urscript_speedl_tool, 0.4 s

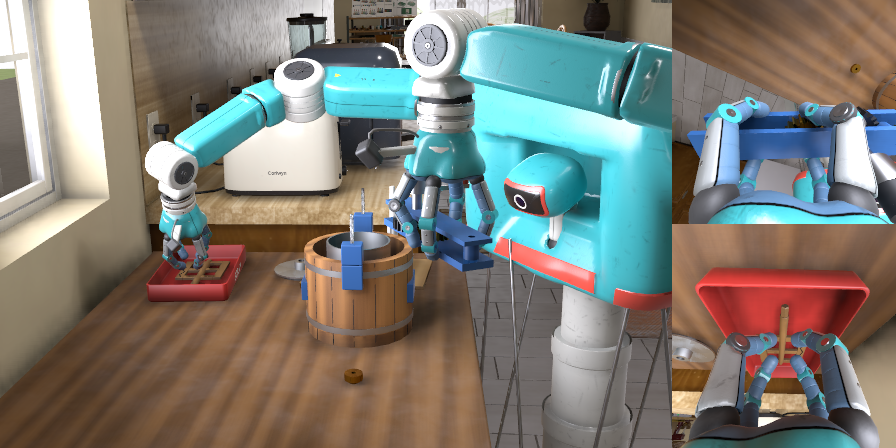R -287 468 1423, 1 92 39, -70 -27 66, 26, tips 0 -20 123, 20 0 123, 0 19 123, -19 0 123. L 110 263 835, -1 100 2, -90 -2 43, 47, tips 0 30 122, 30 0 121, 0 -30 122, -29 0 122. Base. Camera 534, -1 28 96, 100 3 0

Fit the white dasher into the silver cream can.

speedl(in_tool([-0.043, 0.039, -0.137, -0.02, 0.13, -0.51]), a=5) # right
rq_move(177) # right
set_thumb([0.000, -0.018, 0.001]) # right
set_index([0.017, 0.000, 0.000]) # right
set_middle([0.000, 0.019, 0.000]) # right
set_ring([-0.017, 0.000, 0.000]) # right
speedl(in_tool([0.000, 0.000, 0.000, 0.00, 0.00, 0.00]), a=5) # left
rq_move(191) # left
set_thumb([0.000, 0.000, 0.000]) # left
set_index([0.000, 0.000, 0.000]) # left
set_middle([0.000, 0.000, 0.000]) # left
set_ring([0.000, 0.000, 0.000]) # left
set_base([0.000, 0.000, 0.000])
